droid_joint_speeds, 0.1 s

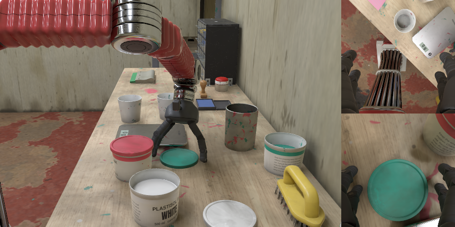R joints 96 51 -123 80 -83 91 87, 443 -455 22, -43 -25 -87, -50 87 0, 126, tips 18 -72 146, 18 72 147, -18 72 147, -18 -72 147. L joints 109 -1 -85 68 -76 101 -19, 497 -87 317, 0 0 -100, 0 -100 0, 126, tips 18 74 147, 18 -74 147, -18 -74 147, -18 74 147. Torso joints 492. Camera -166 -1009 436, 68 65 -34, 69 -73 0

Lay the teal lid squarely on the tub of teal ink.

[0.02, 0.00, 0.01, -0.01, 0.00, 0.02, -0.02, 0.02, 0.000, 0.047, -0.007, 0.000, -0.031, -0.002, 0.000, -0.031, -0.002, 0.000, 0.037, -0.004, 0.00, 0.00, 0.00, 0.00, 0.00, 0.00, 0.00, 0.00, 0.000, 0.000, 0.000, 0.000, 0.000, 0.000, 0.000, 0.000, 0.000, 0.000, 0.000, 0.000, -0.001]
